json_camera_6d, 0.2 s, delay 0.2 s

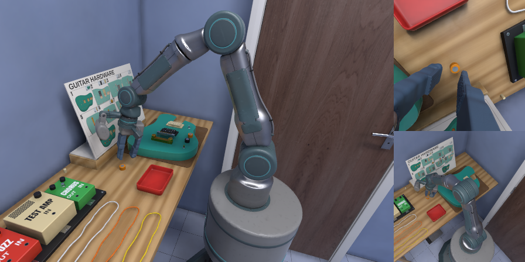R -297 97 846, -29 88 37, -80 -1 -60, 33. Base. Camera 575, 9 -88 -47
{"arm": {"position": [-0.297, 0.097, 0.846], "rotation": [0.524, 0.468, -0.711, -0.802, -0.009, -0.597], "gripper": 0.033}, "base": [0.000, 0.000, 0.000]}

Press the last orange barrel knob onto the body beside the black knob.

{"arm": {"position": [-0.313, 0.110, 0.842], "rotation": [0.576, 0.440, -0.688, -0.767, 0.000, -0.642], "gripper": 0.033}, "base": [0.000, 0.000, 0.000]}
